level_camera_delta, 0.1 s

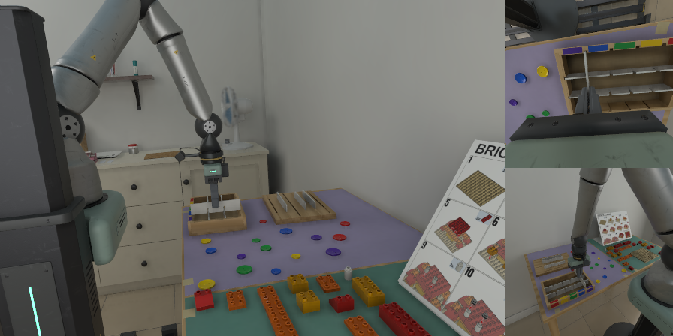R -125 298 954, 0 100 0, -14 0 99, 2. Base. Camera 369, -1 21 98, 100 6 0

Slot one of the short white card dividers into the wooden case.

R501503501500500500498 B500500500
